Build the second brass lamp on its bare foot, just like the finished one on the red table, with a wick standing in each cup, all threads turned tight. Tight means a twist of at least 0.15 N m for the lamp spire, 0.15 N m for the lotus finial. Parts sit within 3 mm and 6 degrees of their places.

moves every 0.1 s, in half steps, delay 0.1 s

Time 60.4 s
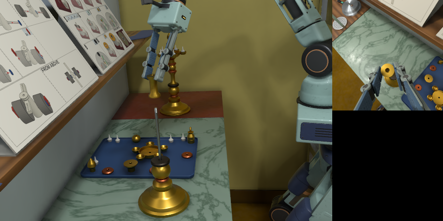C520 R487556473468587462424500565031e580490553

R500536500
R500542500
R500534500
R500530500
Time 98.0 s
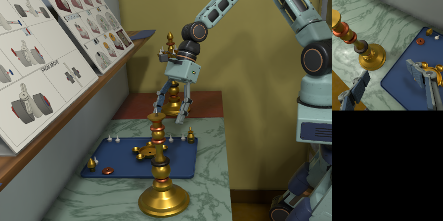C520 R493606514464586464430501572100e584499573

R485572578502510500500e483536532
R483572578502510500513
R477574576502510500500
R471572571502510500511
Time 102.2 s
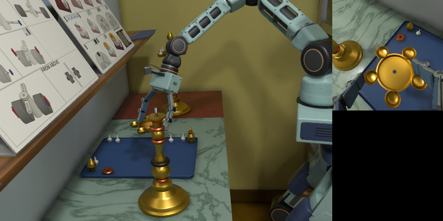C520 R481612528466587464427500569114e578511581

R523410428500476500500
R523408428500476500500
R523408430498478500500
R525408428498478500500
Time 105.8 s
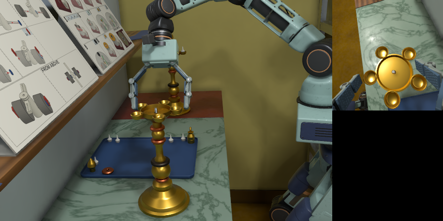C520 R490580471494587450401500511128e561509563

hold
R502476508502500500500
R506456520504498500488
R515460554508496500500
R522482590514492498478e537488529
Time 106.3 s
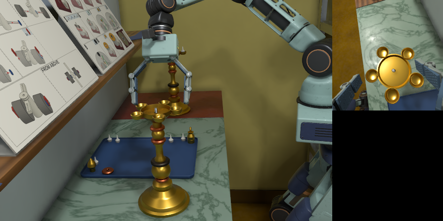C520 R491574474495588452401500510126e565506564

R526502608518490498500e537494535
R528520608518490498487
R528542602516490500500
R524560594516490500488
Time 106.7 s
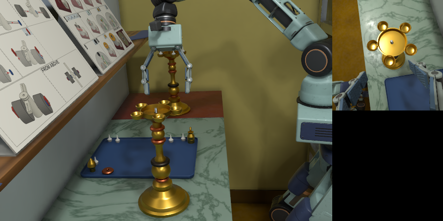C520 R497576497498593462400500504097e573505572

R522570592516492498500
R520570588516492498488
R522572588514492500500e519516530
R522572586514492500489e519516532
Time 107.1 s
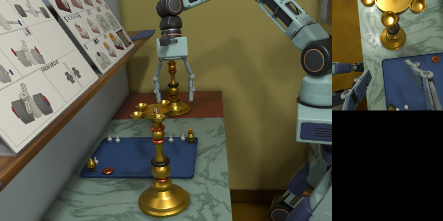C520 R501591516501596472400500497079e578508578

R522572588516492502500e518514528
R520570586516492502489
R522570588516492500500
R522570586514492502489
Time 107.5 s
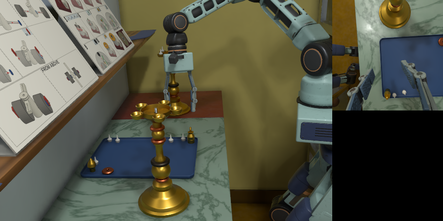C520 R506606535501598483400500491062e581511584

R522570588514492502500
R520568588514492502489
R520564586516492502500e512518522
R521558582514494502493
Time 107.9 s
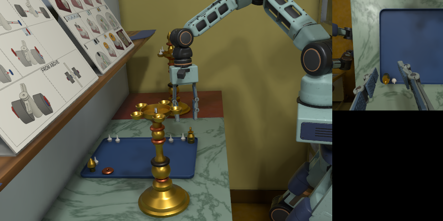C520 R511622554501600493401500484045e585515589

R515544564510494502500
R511530544508496502500
R506514522506498502500
hold
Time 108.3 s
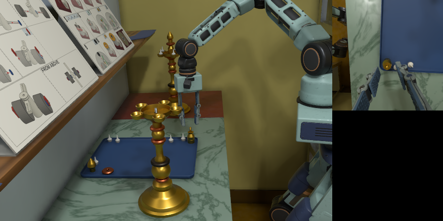C520 R514630566500600499402500481041e587516591

hold
R498500500
R498504500
R498518500
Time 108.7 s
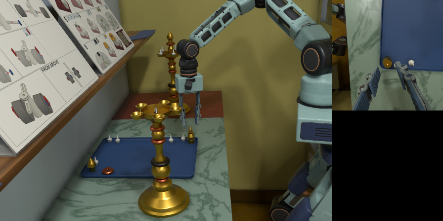C520 R514630567500600500402500480041e586516591

R498536500
R498552500
R498556502
R498548500e484530510
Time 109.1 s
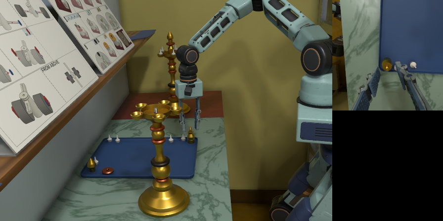C520 R514639567500600500402500480041e582521592

R500534500
R502522500
R500510500
R500504498
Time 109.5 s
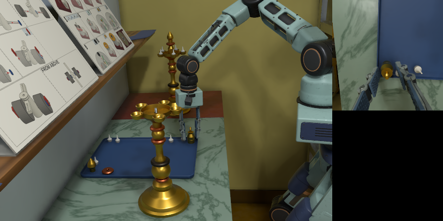C520 R514646567500600500402500480041e581525593

hold
hold
R500500502500500500460
hold
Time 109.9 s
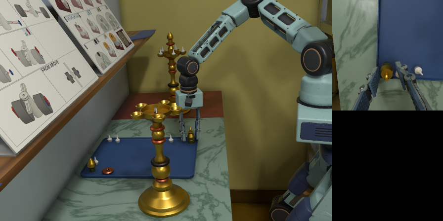C520 R514646567500600500402500480041e580525593

hold
hold
hold
hold
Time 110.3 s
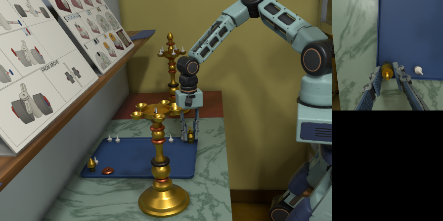C520 R514646567500600500402500480028e581525593

hold
hold
R500476506
R498450510
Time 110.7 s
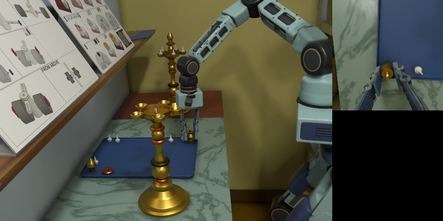C520 R514644568500600500402500481028e581524593

R490426512500492500500
R480416504500482500500e518476494
R472420481500474500500
R471434457500466498500
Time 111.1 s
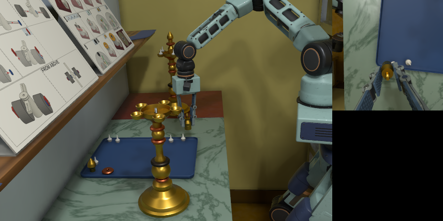C520 R510628567499600500405499469028e585518591

R471442445502464498500
R469440443500462500500
R471440443500462500500
R473442442500464500500e480496482
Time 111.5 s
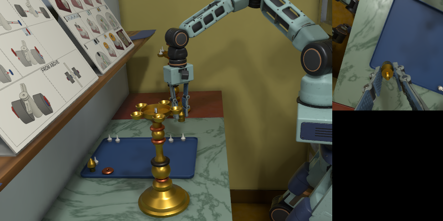C520 R503615556500600500417500444028e580515586

R475440438500462500500
R477440440500462500500
R477438438500462500500
R481442436500464500500
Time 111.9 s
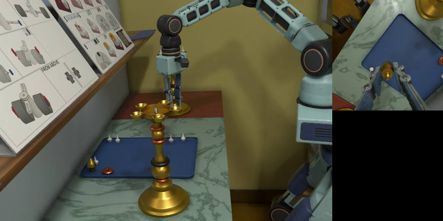C520 R498600541500600500440501420028e575513581

R481440436500464500500
R483440436500464500500e474498476
R485440434498462500500
R487442434498462500500
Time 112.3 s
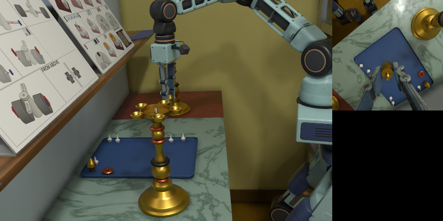C520 R494589528500600500461500408028e569512575

R489442434500464500500
R491440432500462502500
R493440434500462502500
R495440434500464500500
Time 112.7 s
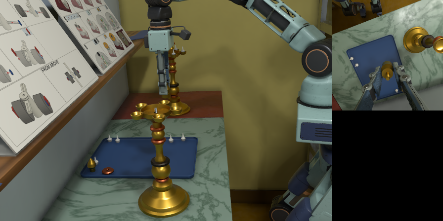C520 R492576514500600500489500401028e563510567

R497442432500464500500
R497442432500464500500e471500455
R499444434500464500500
R497448432500462500500
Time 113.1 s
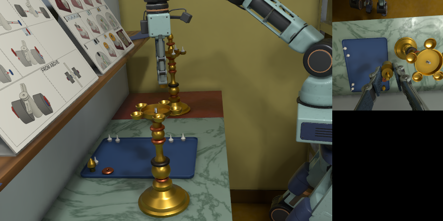C520 R491563499500600500516500401028e557509556

R495456432500462500500
R493464434500462500500
R491476440500464500500
R487484440500464502500
